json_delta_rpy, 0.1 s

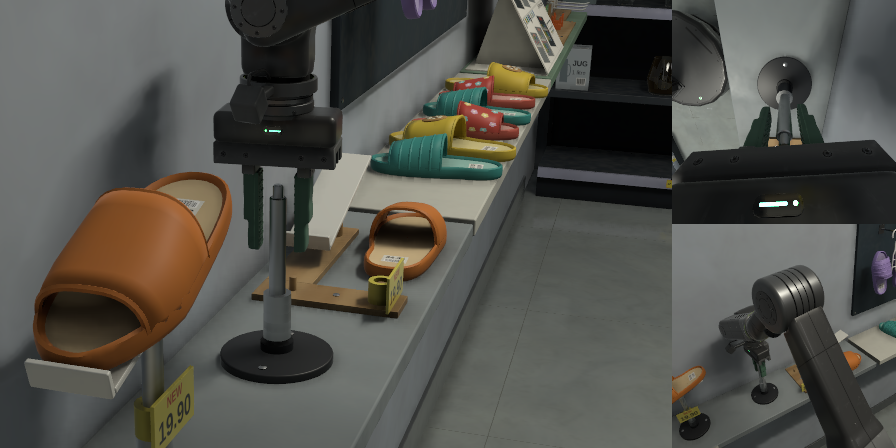R 517 -365 126, -1 0 -100, 83 -56 -1, 32. Camera 900 554 464, -41 -86 -31, -90 43 2

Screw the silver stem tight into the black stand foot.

{"arm": {"rotation": {"roll": -0.2, "pitch": -0.2, "yaw": 8.5}}}
